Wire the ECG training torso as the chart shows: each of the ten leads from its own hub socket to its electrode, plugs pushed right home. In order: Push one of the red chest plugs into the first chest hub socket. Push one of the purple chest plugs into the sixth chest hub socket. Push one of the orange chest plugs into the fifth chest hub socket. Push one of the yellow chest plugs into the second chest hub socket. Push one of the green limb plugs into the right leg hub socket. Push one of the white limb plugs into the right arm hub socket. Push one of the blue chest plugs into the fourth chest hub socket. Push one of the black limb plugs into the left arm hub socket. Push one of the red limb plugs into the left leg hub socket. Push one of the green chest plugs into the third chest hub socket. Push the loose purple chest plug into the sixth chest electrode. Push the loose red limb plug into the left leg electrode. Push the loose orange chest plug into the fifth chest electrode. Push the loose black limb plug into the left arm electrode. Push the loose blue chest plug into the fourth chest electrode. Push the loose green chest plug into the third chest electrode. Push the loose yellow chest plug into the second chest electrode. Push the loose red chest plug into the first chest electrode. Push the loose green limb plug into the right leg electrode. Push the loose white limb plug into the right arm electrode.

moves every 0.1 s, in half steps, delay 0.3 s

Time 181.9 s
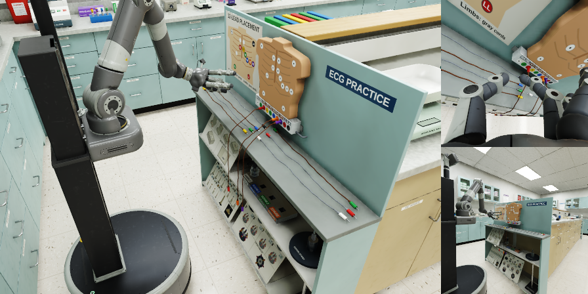C534 R495659622589545510538440429021t500477676i530625656m500521678r470623658e423545563

R445528585515502515500
R446530582515504515500
R444532583515504515500
R444532583516504514500e507536544
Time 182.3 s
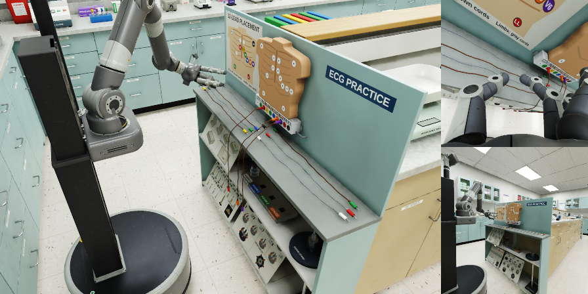C534 R482664641583554513543452424021t500477676i530625656m500521678r470623658e423550572

R446530582516504514500
R448530582515502515500
R446532582515502515500
R443532582517504516500
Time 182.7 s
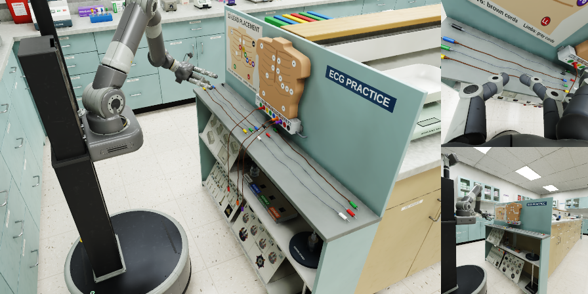C534 R469671660578561517544466417021t500477676i530625656m500521678r470623658e423559582

R447530580516504514500
R452528573514502513500
R463522558512502510500
R474514541508500507500e500524518
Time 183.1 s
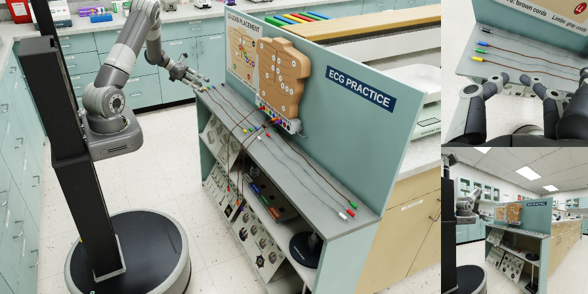C534 R457679679571567521544481412021t500477676i530625656m500521678r470623658e421568592

R488506520505500504500e505512506
R497502504e504502500
hold
hold
